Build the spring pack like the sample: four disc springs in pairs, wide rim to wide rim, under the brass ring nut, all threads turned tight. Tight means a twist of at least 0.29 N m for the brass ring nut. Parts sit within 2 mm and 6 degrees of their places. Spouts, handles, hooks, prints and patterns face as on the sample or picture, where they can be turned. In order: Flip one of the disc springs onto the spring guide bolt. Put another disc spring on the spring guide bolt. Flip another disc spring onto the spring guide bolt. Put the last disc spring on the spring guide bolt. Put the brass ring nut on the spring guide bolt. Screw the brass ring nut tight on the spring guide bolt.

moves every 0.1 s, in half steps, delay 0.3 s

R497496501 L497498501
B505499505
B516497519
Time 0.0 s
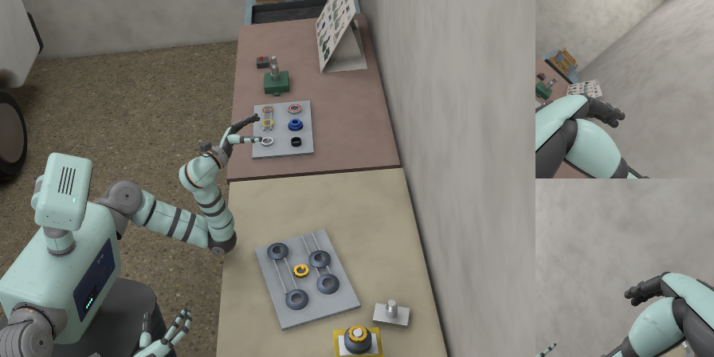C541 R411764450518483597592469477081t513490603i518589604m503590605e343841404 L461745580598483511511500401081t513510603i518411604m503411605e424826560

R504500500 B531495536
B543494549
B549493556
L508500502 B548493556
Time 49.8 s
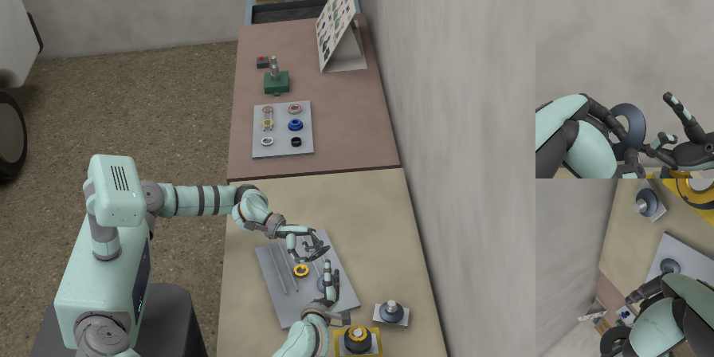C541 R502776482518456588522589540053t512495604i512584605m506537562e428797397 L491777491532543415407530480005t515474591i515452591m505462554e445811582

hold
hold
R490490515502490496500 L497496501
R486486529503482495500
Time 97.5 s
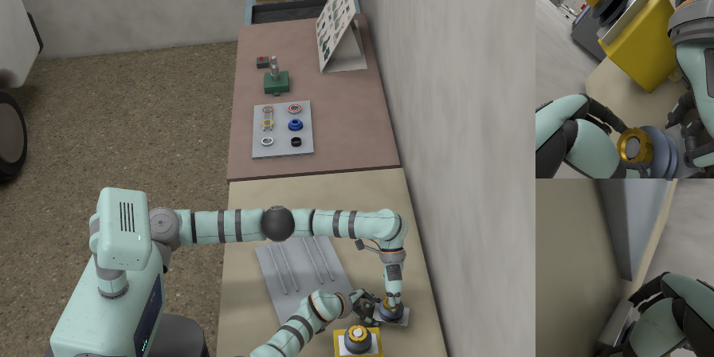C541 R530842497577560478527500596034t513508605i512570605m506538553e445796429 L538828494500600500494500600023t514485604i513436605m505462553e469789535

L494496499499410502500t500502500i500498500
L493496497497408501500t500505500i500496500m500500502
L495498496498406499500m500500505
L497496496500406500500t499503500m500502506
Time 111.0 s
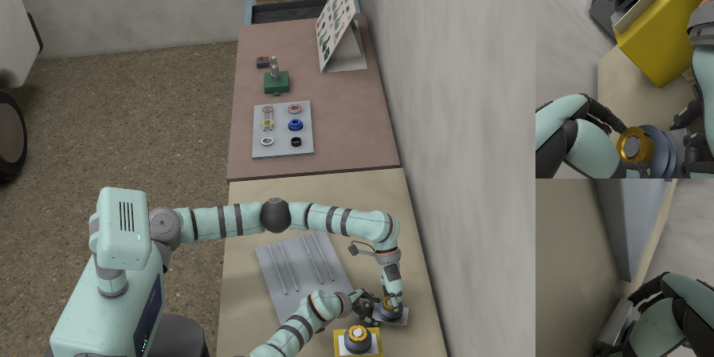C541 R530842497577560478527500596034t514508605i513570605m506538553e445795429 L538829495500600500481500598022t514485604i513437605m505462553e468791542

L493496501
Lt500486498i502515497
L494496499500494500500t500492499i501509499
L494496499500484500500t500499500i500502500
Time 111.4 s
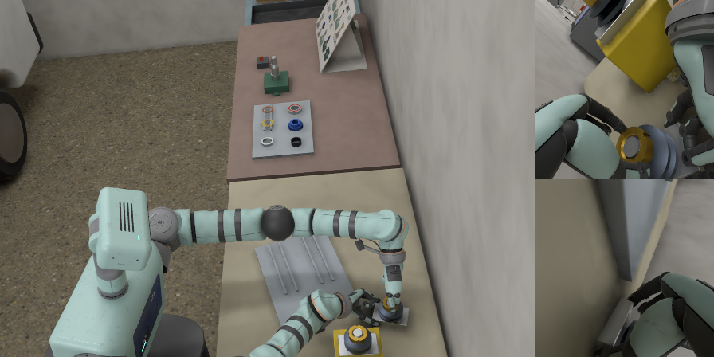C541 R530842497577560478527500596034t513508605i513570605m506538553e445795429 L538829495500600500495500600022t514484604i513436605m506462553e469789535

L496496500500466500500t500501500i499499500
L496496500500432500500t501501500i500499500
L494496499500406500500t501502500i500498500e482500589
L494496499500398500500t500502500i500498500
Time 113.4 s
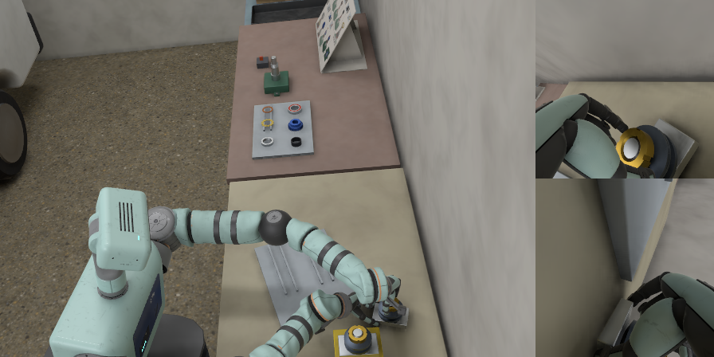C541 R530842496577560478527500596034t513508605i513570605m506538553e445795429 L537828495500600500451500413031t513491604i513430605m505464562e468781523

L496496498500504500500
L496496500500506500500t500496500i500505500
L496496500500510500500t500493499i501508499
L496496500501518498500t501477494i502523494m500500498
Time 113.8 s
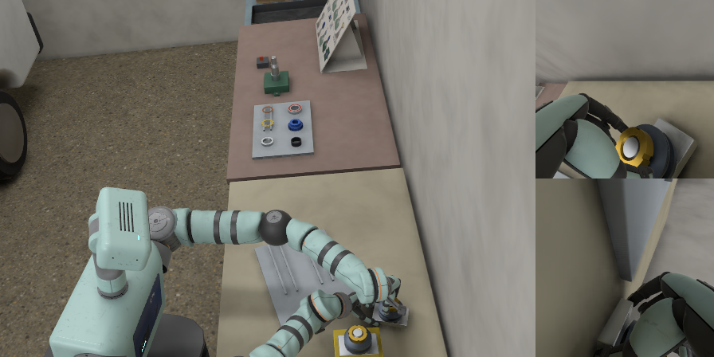C541 R530842496577560478527500596034t513508605i513570605m506538553e445795429 L537829494500600500450500413027t513488605i513433606m505464562e468781523

L496496500500542500500t502465488i504534487m500500497e502496546
L496496500500566500500t502468489i504532489
L496496500500582500500t502473492i503527491m500500497
L496496500500592500500t503477494i499523493
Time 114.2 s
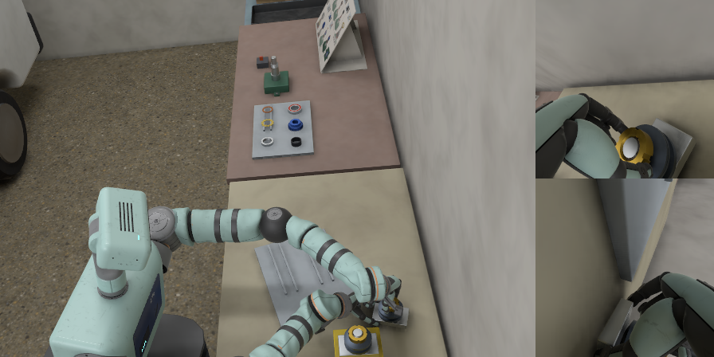C541 R530842497577560478527500596034t513508605i513570605m506538553e445795429 L537829494500600500443500418023t514485604i513436605m505464562e469781527

L496496498498594499500t504481496i498520495m500500497
L496496498497594501500t503486497i499515497
L498496499499594502500t502490498i500511498m500500497
L498496499500596500500t501494499i501508499
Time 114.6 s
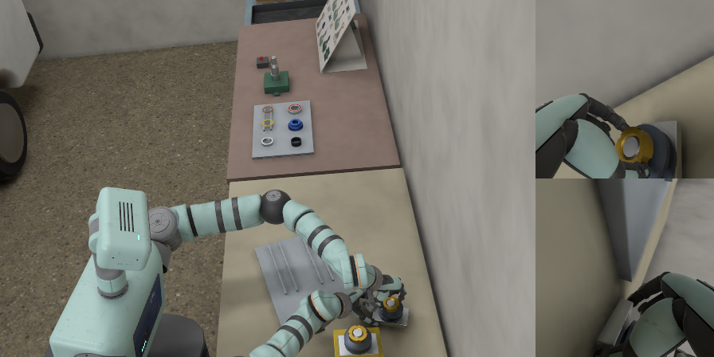C541 R530842497577560478527500596034t513508605i513570605m506538553e445795429 L537829494500600501406500465021t512484604i515437605m506464558e468782545

L498496499498596499500t500495499i502506499m500500498
L498496499498594499500t499493499i501508499m500499498
L498496499498594499500t499488498i501513498
L496496498500594500500t500483496i502518496
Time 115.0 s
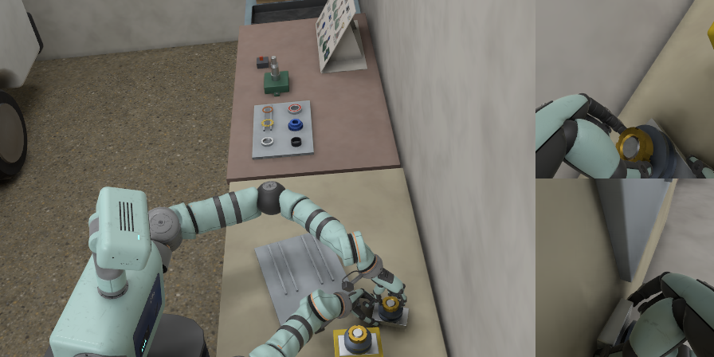C541 R530841497577560478528500596034t514508605i513570605m506538553e445795429 L537829494499600501407499536023t515485604i512435605m506464555e464786557

L496496498501584498500t500482496i503518496
L496496498501574498500t500481496i503520496
L496496498500560500500t499482496i502519496
L495496497500532500500
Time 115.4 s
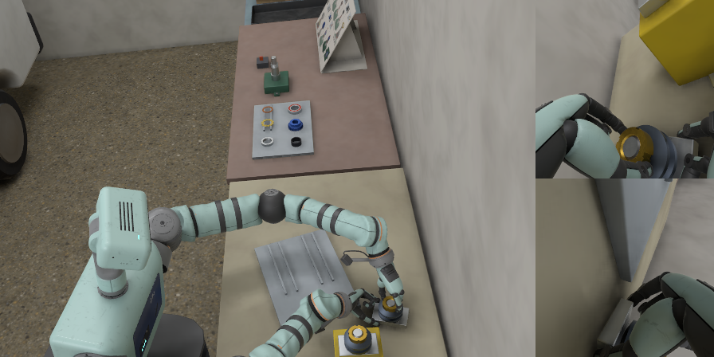C541 R530842497577560478528500596034t514508605i513570605m506538553e445795429 L537829495499600500453500588023t515485604i512436605m506463553e466792552

L492496498501510498500t499484497i501517497
Lt499485497i502515497
Lt499487497i502514497
Lt499488498i502513498
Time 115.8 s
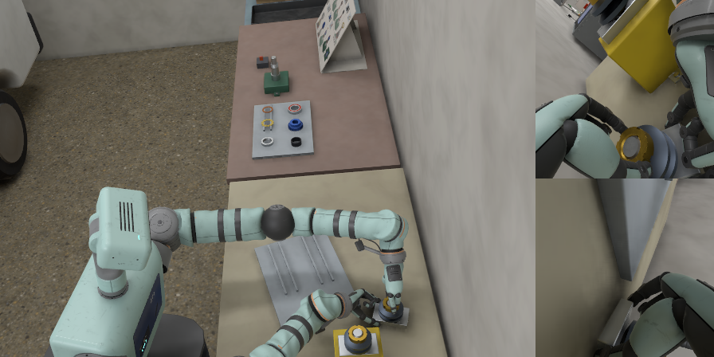C541 R530842496577560478527500596034t513508605i513570605m506538553e445795429 L538829494499600499494501600022t514485604i513436605m506463553e468788535

Lt498489498i501512498
L491494500t499488498i501513498
Lt499487498
hold
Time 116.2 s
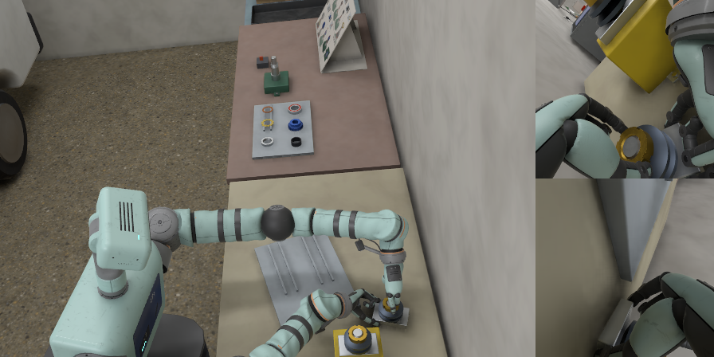C541 R530842497577560478527500596034t513508605i513570605m506538553e445795429 L538829494500600499495501600023t514485604i513436605m506463553e469788535

hold
L494494499500488500500t499492499i501509499
L494494499502472501500t500498500i500502500
L494494499502440501500t501501500i500499500
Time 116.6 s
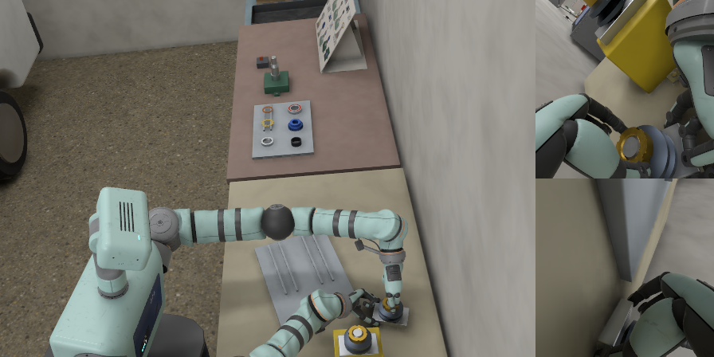C541 R530842497577560478527500596034t513508605i513570605m506538553e445795429 L538829495500600500495500600023t514485604i513436606m506463553e468789536

L494496499501410498500t501501500i500499500e482502593
L494496499499398497500t501502500i500498500
L495496497498396499500t501503500i500498500
L495498496498394499500t500505500i500496500m500501502
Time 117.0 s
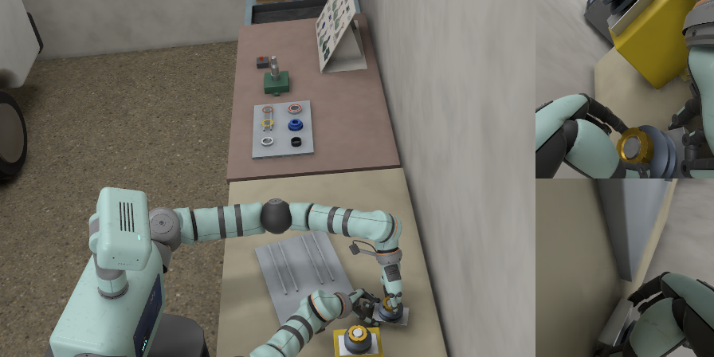C541 R530842497577560478527500596034t513508605i513570605m506538553e445795429 L537828495499600501470499595024t513486605i513435606m506463553e467792547

L497498496498394499500m500500505
L499496497498394499500t499502500i500499500m500500505
L498494499500394500500m500500505
L496496498500394500500m500500505
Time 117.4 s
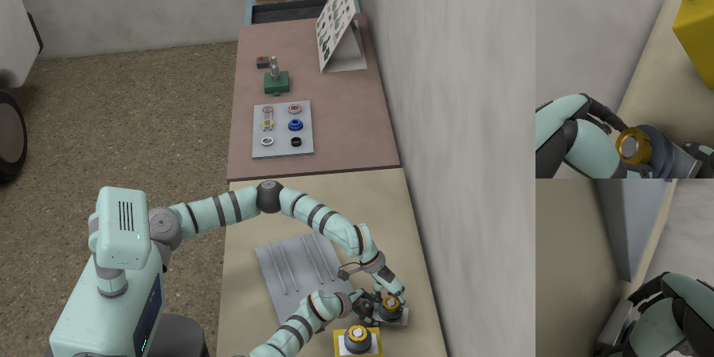C541 R530842497577560478527500596034t513508605i513570605m506538553e445795429 L537829495500600501411499545029t514489605i513431606m506463553e464785558

L497496496500392500500e515484401
L497496496502394501500
L496494498502402501500
L494494499502438501500
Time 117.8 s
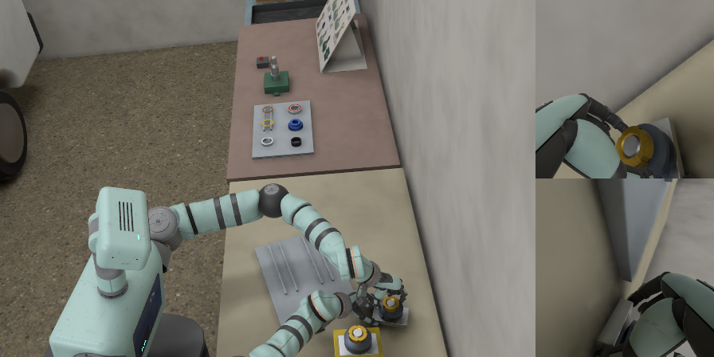C541 R530842497577560478527500596034t513508605i513570605m506538553e445795429 L537829495500600499406500467032t513491605i513430606m506463560e467781546

hold
L494498499
L496498500500500500500
Lt500497500i500501500
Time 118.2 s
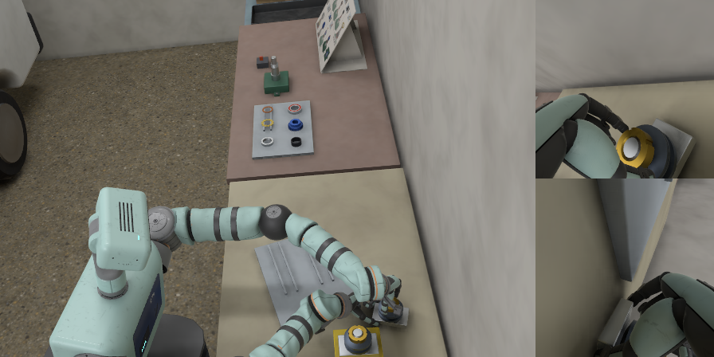C541 R530842496577560478527500596034t513508605i513570605m506538553e445795429 L537828495500600500446500416032t513491605i513430606m506463562e468779526

L496496498t500495500i500504500
L497498496500502500500
L498498499500504500500t500496500i500504500
L496496500500506500500t500499500
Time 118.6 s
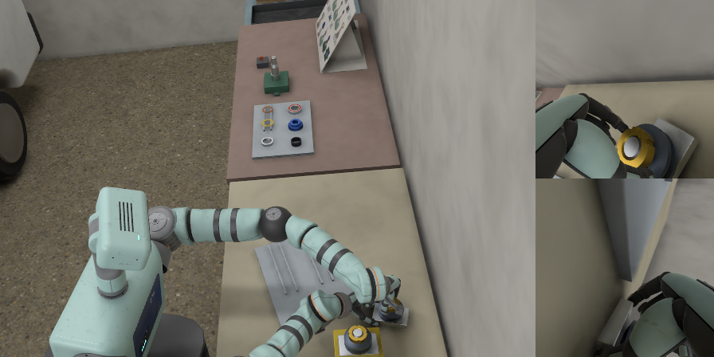C541 R530842497577560478527500596034t513508605i513570605m506538553e445795429 L537829495500600500447500415031t513490605i513430606m506463562e468779525

L496496500500510500500t501485497i502516497m500500499
L496496498500518500500t502470491i503530490m500500497
L496496498500542500500t503466488i504533487
L496496500500566500500t502472492i504528491m500500497
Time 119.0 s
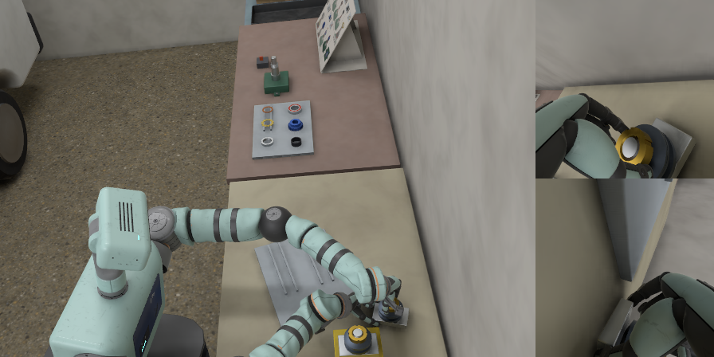C541 R530842496577560478527500596034t513508605i513570605m506538553e445795429 L537829494500600500446500416026t513487605i513434606m506463562e468779525

L496496500498582499500t501478494i504522494m500500497
L496496500498590499500t500483496i502517496
L496496498500592500500t499488498i501512498m500500497e488512572
L498496499500592500500t499493499i501509499
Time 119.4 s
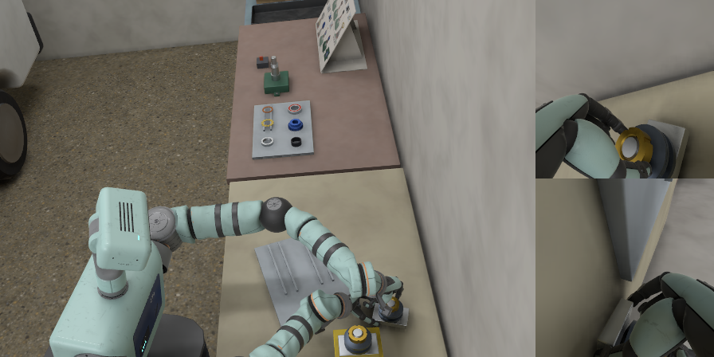C541 R530842496577560478527500596034t513508605i513570605m506538553e445795429 L537829494500600500422500438021t514484604i512437605m506463559e469779536

L498496499500594500500t499495499i501506499m500500498
L498496499498594499500t499496499i501505499m500500498
L498496499497592501500t499494499i501507499
L498496499499592502500t500490498i502511498
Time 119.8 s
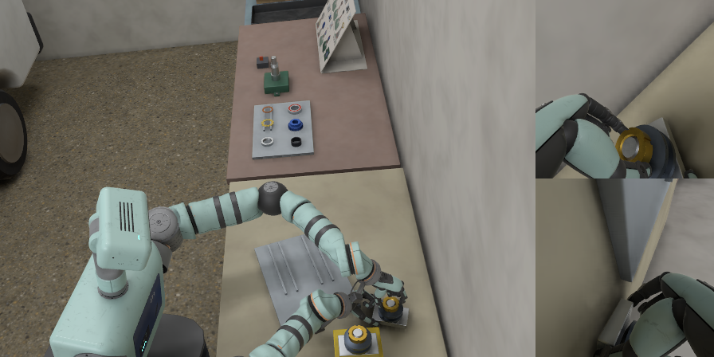C541 R530842497577560478528500596034t513508605i513570605m506538553e445796429 L537829494500600501400500503023t513485604i512436605m506463555e466782553

L496496498500592500500t500484497i502517497
L498496499498590499500t500483496m500499500
L498496499498582499500t500481496i502519496
L496496498501574498500i502518496m500499499
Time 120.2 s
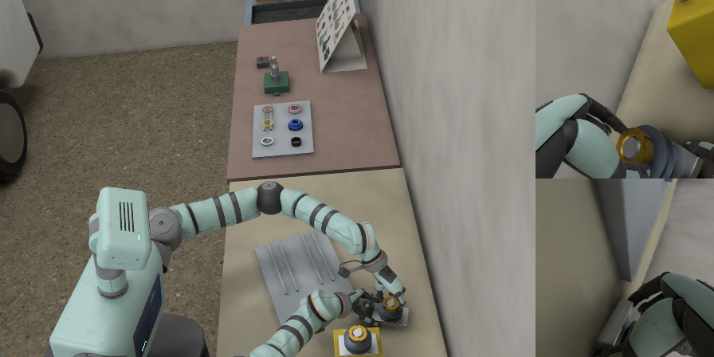C541 R530842497577560478528500596034t513508605i513570605m506538553e445796429 L537829494499600501426499568023t513485604i513436605m506463553e464788557

L496498498501560498500t500484497i502516497
L495498497501532498500t499486497i501514497
L492496498503510499500t499487498i501513498
Lt499488498i501512498
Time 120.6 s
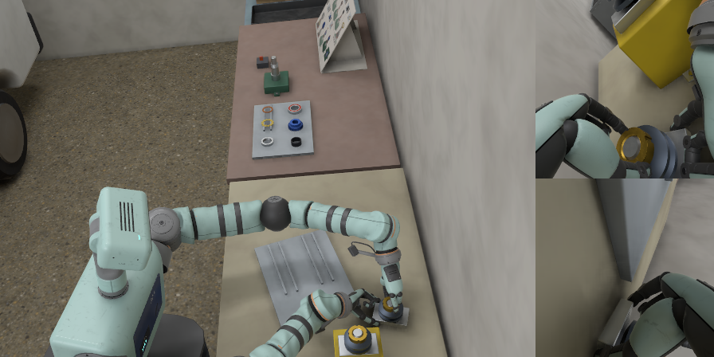C541 R530842497577560478527500596034t513508605i513570605m506538553e445796429 L538829495500600499480500598022t513484604i513437605m506462553e468790543

Lt498489498i501511498
L494496499502496501500t499493499i501507499
L494496499500486500500t500498500i500502500
L496496500501468498500t500501500i500499500
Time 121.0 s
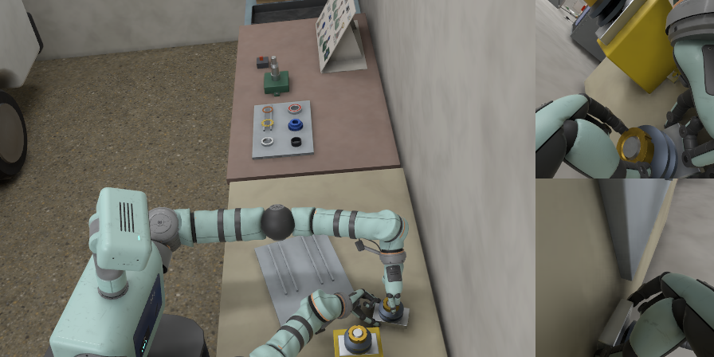C541 R530842496577560478528500596034t513508605i513570605m506538553e445796429 L538829494500600499495501600023t514485604i513437605m506462552e469788535

L496496500501436498500i500498500
L494498499500410500500t501501500i500498500e482496589
L494496499500398500500t501502500i500498500
L495496497497396501500t500505500i500496500m500501502
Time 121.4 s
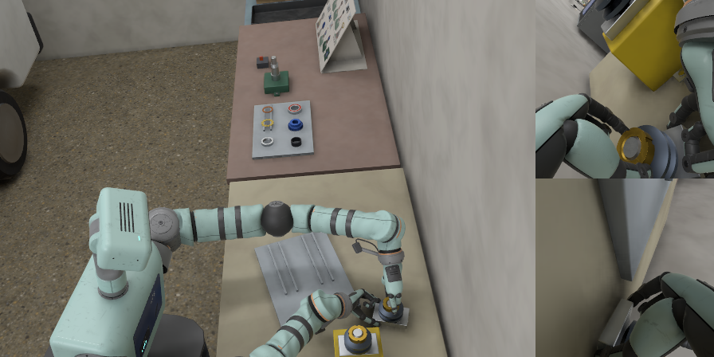C541 R530842496577560478527500596034t513508605i513570605m506538553e445796429 L538829494500600500482500598025t513486605i513436606m506462552e468790542

L495496496497394501500t500504500m500501506
L497496496500394500500t499502500m500502506
L497496496501394498500m500501506
L497496496500392500500m500500504
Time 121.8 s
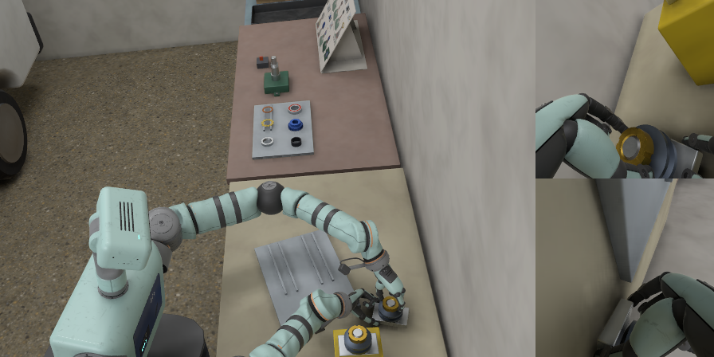C541 R530842497577560478527500596034t513508605i513570605m506538553e445796429 L537829494500600501420499561029t514489605i513433606m506462553e464786557

L498494499500392500500m500500503
L498494499503392499500
L496496498503392499500
L495496497502404501500
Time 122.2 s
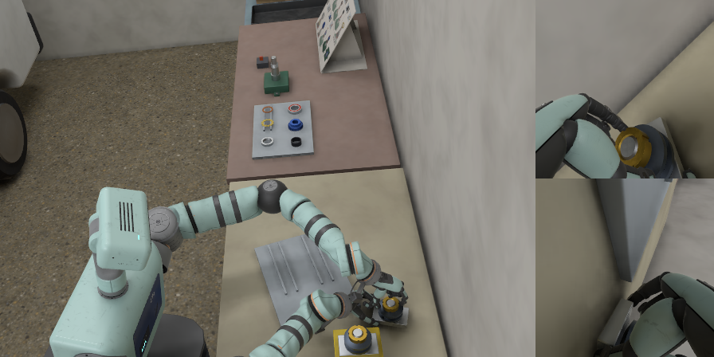C541 R530842497577560478527500596034t513508605i513570605m506538553e445796429 L537829494499600499401499484031t513491605i513431606m506464560e467779549

L495494497502444501500
L495496497502480501500m500500501
hold
L493496501500500500500
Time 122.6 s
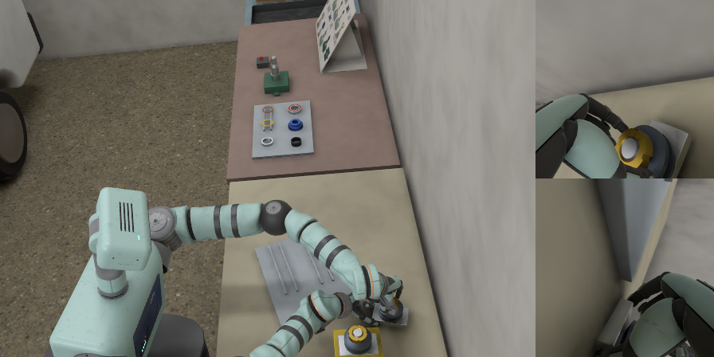C541 R530842497577560478527500596034t513508605i513570605m506538553e445796429 L538829494500600499442500418031t513491605i513431606m506464562e469778527

L494496499
hold
Lt500496500i500503500
L496498500500502500500t500495500i500504500
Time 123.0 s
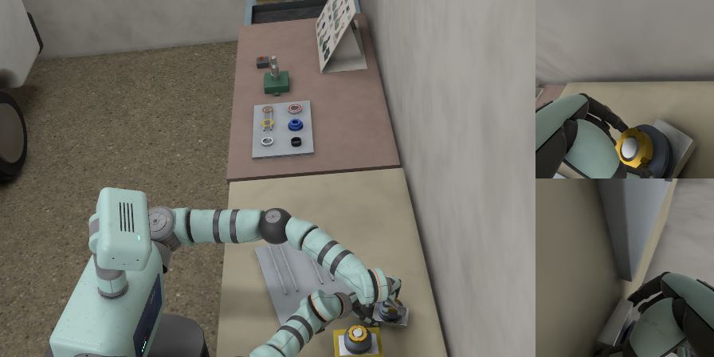C541 R530842497577560478527500596034t513508605i513570605m506538553e445796429 L538829494500600500449500414031t513491605i513431606m506464563e468779523

Lt500495500i500505500
L495496502500504500500t500496500i500505500
L496496500500506500500t500496499i500505499
L496496500500510500500t501483496i502518496m500500498
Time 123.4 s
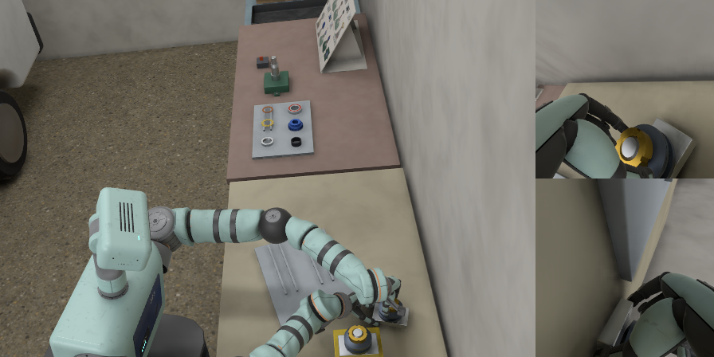C541 R530842496577560478527500596034t513508605i513570605m506538553e445796429 L537829494500600500449500414029t513489605i513432606m506464563e468779524

L496496500500520500500t502471491i503529490m500500497
L496496500500544500500t502471491i504529490
L497496501500568500500t501473492i505527491m500500497e499498571
L497496501500584500500t500476494i504524494m500500497
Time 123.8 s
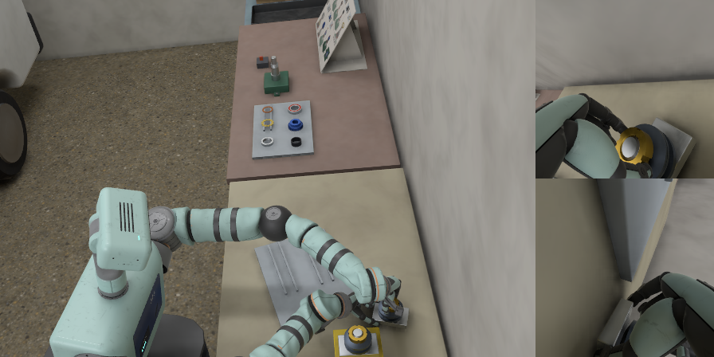C541 R530842497577560478527500596034t513508605i513570605m506538553e445796429 L537829494500600500445500417023t513485604i513436605m506464562e468779526

Rt502529495i502471494 L496496500498592499500t500480495i501520495
L496496498498594499500t500484497i501517497m500500497
L498496499500594500500t500489498i502513498
L498496499500594500500t500492499i502510499m500500497
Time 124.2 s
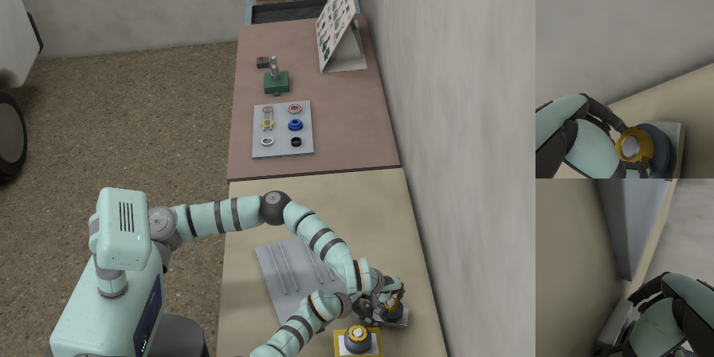C541 R530842497577560478527500596034t513508605i513570605m506538553e445795429 L537829495500600500413500451021t513484604i514437605m506464558e468778541

Rt503530494 L496496500500594500500t499494499i501508499
L496496500498594499500t499494499i500507499m500499499
Rt502531493i504470493 L498496499497594501500t499494499i500509498
L498496499500594500500t499491499i501512498
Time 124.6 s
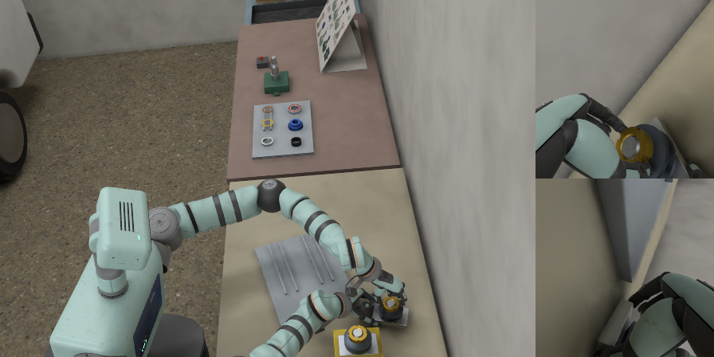C541 R530842497577560478527500596034t513507605i512569605m506538553e445795429 L537829494500600501402499521022t513485604i513436606m506464555e465783555

Rt502532493i504469492 L498496499498592499500t500488498i502515497m500499499
L496496498497582501500t500486497i502516497
Rt502531493 L496496498500572500500
Rt502530494i503471493 L496496498501558498500i502515497
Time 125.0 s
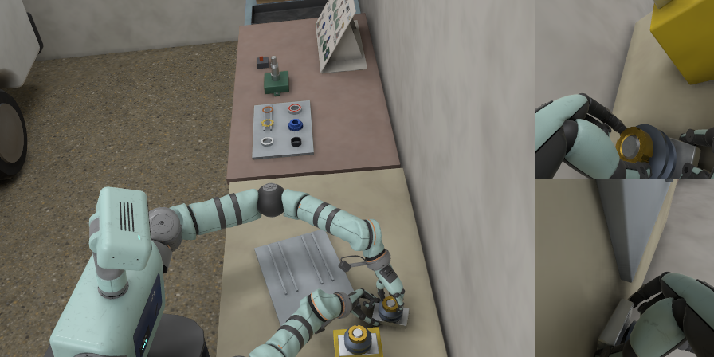C541 R530842497577560478527500596033t513508605i512570605m506538553e445795429 L537829495500600501440499580023t513485604i512436605m506463554e465789555

L492496498500530500500t499488498i502514498
Rt502528494i503472494
hold
Rt502528495 Lt499489498i501513497
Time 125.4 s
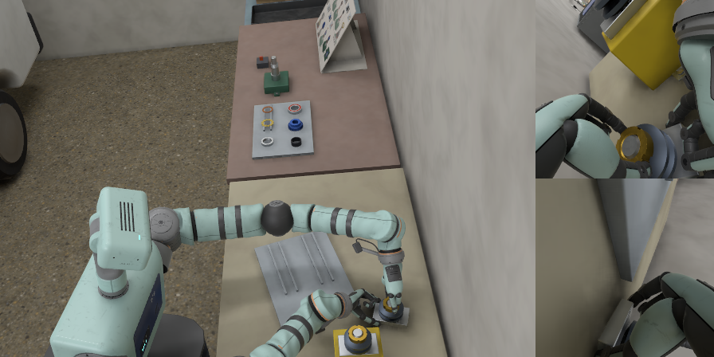C541 R530842497577560478527500596033t513508605i512570605m506538553e445795429 L538829495500600500491500600023t514484604i512436605m506462553e468789538

L494496499501496498500t500493499i501508499
L495496497501486498500t500499500i500501500
L496494500502464501500t500501500i500499500
L496494500500430500500t500501500i500498500e487506587
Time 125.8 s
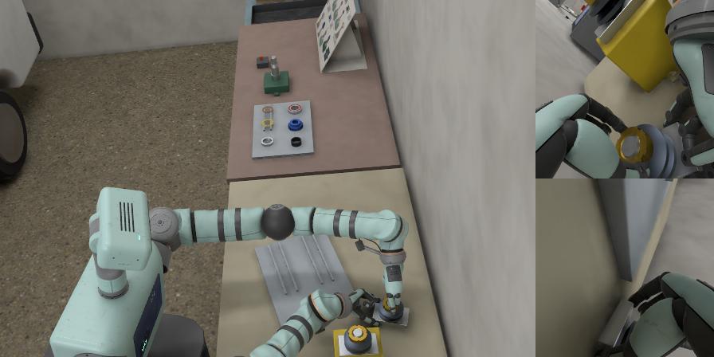C541 R530842497577560478527500596034t513508605i512570605m506538553e445795429 L538829495500600500495500600023t513484604i513436606m506462553e469788535

L494496499500406500500t501502500i500498500
L492498498498398499500t501502500i500498500
L493496497498398499500t500505500i500496500m500501503
L495496496498398499500i500497500m500500505
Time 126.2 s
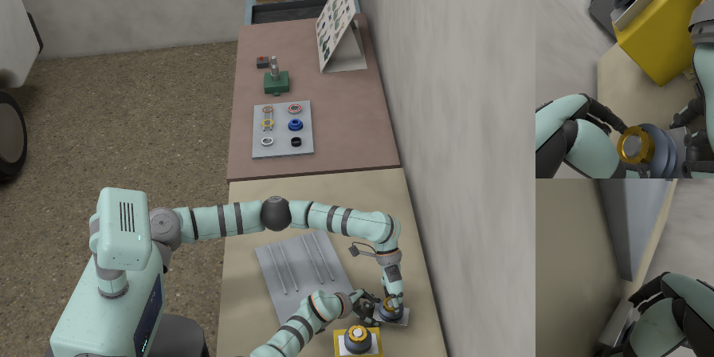C541 R530842497577560478527500596034t512507605i512570605m506538553e445795429 L538829495500600501474499596025t513486604i513434606m506462553e467790548

L497496496500396500500m500500505
L496496498500396500500t500501500m500500505
L498496499500396500500m500501504
L498496499500396500500m500501503
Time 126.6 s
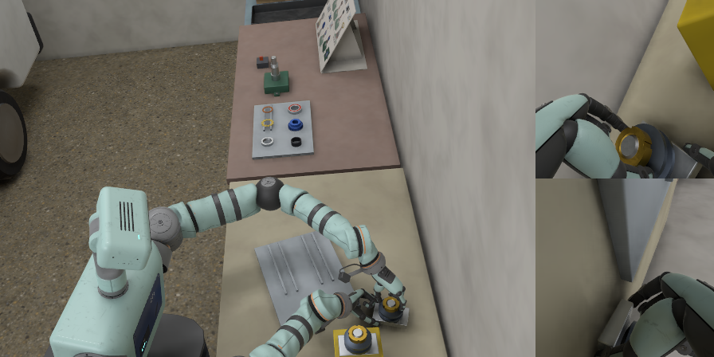C541 R530842497577560478527500596034t512507605i512570605m506538553e445796429 L537829495500600501409499542031t513490604i513430606m506463556e464782557

L497496496500396500500
L497494496503394499500m500500501
L495494497503412499500
L493496497502454501500i500501500
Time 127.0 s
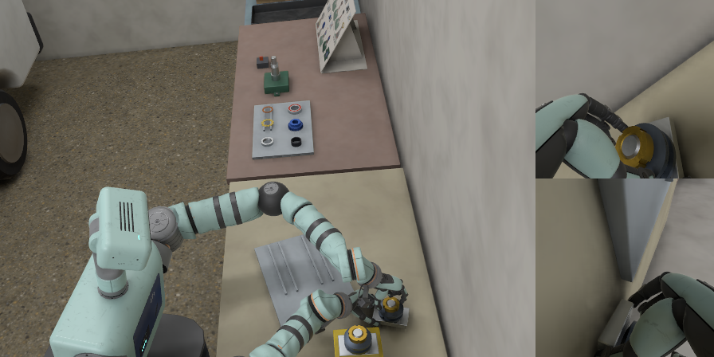C541 R530842497577560478527500596034t512507605i512570605m506538553e445796429 L537829495499600499406499465032t513491604i513430606m506463561e467778545

L494496499
L495496502500498500500
hold
hold
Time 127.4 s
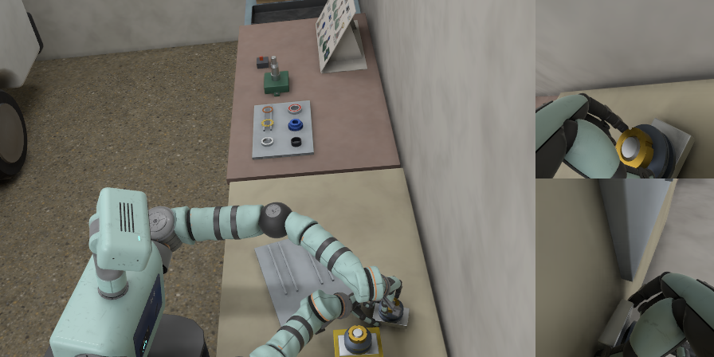C541 R530842496577560478527500596034t512507605i512570605m506538553e445796429 L538829494500600500443500418032t513491604i513430606m506463562e468778526

hold
hold
L498496499
hold
L496498498
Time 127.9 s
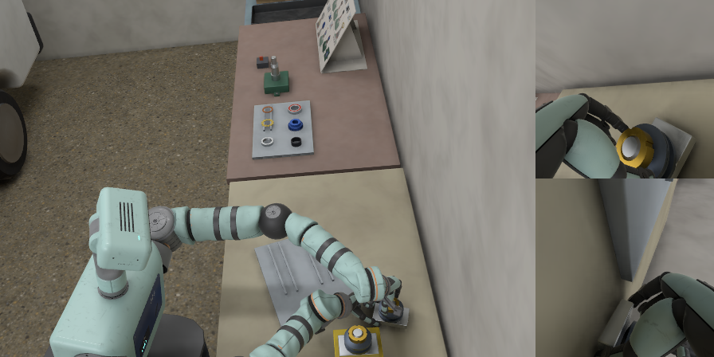C541 R530842497577560478527500596034t512507605i512570605m506538553e445796429 L538829494500600500443500418031t513491604i513431606m506463562e468778526

hold
hold
Lt500498500i500501500
L494494499500502500500t500495500i500504500
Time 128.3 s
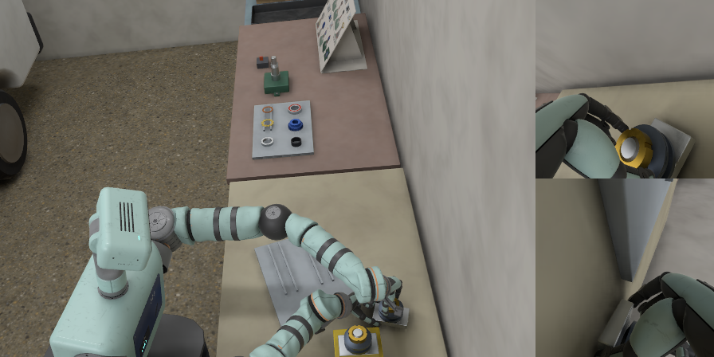C541 R530842497577560478527500596034t512507605i512570605m506538553e445796429 L538829494500600500443500418031t513491604i513431606m506463562e468778526

L494494499500504500500t500495500
L496494498500506500500t500495500i500505500
L496496498500510500500t499500500i500501500e499496502
L496496500500518500500t501485498i501515497m500500499
L496496500500542500500t502474493i503526492m500500497
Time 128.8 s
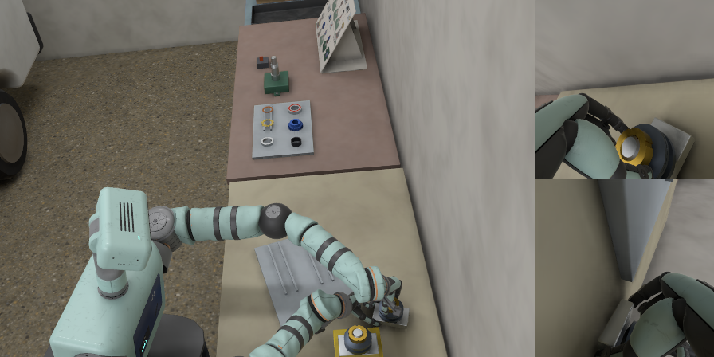C541 R530842497577560478527500596034t512507605i512570605m506538553e445796429 L538829494500600500442500419026t513487604i513434606m506463562e468778526

L496496500500566500500t501481495i502519495
Rt501529494i504472494 L496496500500580500500t501481495i502520495m500500497
L496494500498588499500m500500497
L496494498498592499500
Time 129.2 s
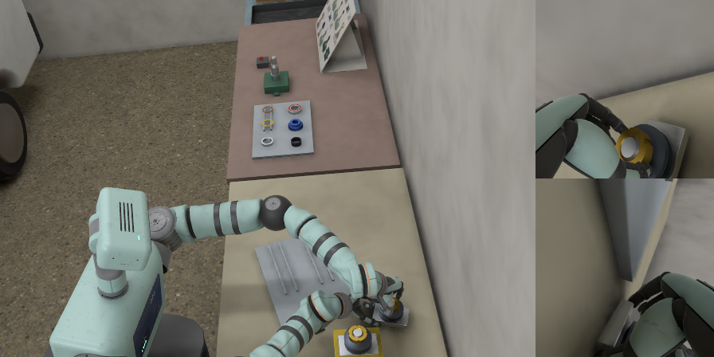C541 R530842496577560478527500596034t512507605i512570605m506538553e445795429 L538829494500600500423500436022t514484604i513437605m506463560e468776532

Rt501530494i503470493 L498494499500592500500t500481496m500500497
L498494499500592500500t499482496i503519496
L498494499498590499500t499484497i503516497m500500498
L498494499498590499500t499487498i503514498m500500498
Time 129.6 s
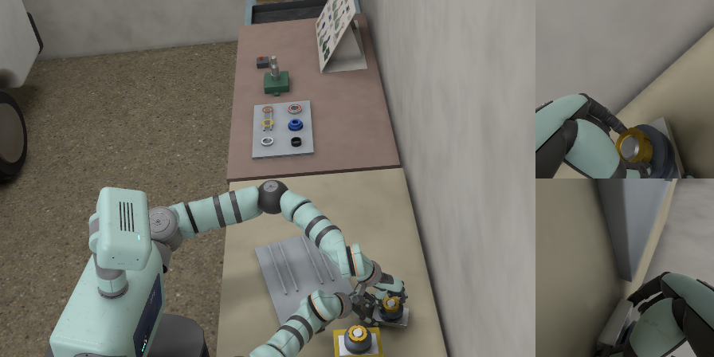C541 R530842497577560478528500596034t513508604i513570605m506538553e445795429 L537829494499600500400499498022t514484604i512437605m506463557e466779550

L498494499498592499500t499488498i502512498
L496494498498592499500t499489498i501511498m500499498
L496494498498588499500
L498494499500578500500
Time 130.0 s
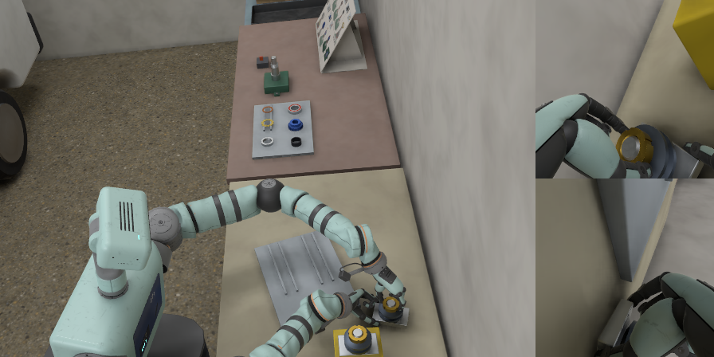C541 R530842497577560478528500596034t513508605i513570605m506538553e445796429 L538829494500600501422499562023t514485604i513437605m506463554e464785557

L496494498500568500500
L495496497500558500500t499488498i501512498
L493496497500534500500i501513498
Lt499487498
